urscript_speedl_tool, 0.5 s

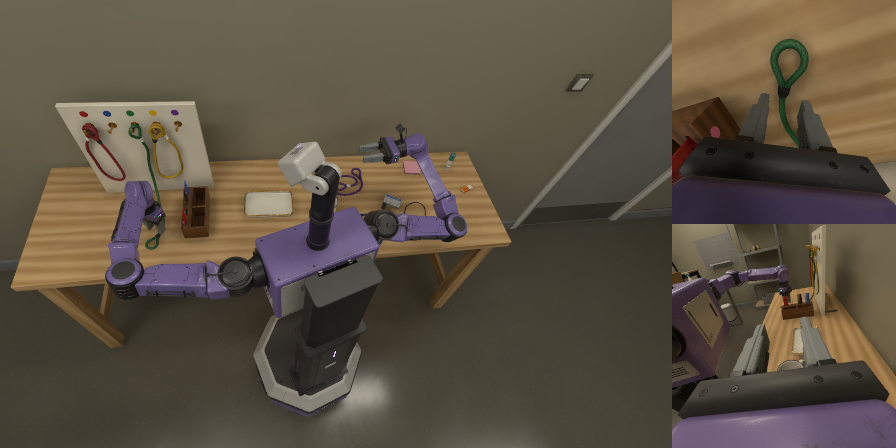R 214 977 1009, -97 6 -25, -25 0 97, 42. L -544 1238 797, 0 100 0, -95 0 32, 38. Base. Camera 1283, 9 82 57, 99 -11 0

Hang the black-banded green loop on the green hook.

speedl(in_tool([0.000, 0.000, 0.000, 0.00, 0.00, 0.00]), a=5) # right
rq_move(141) # right
speedl(in_tool([0.000, 0.000, 0.034, 0.01, -0.01, 0.00]), a=5) # left
rq_move(254) # left
set_base([0.000, 0.000, 0.000])
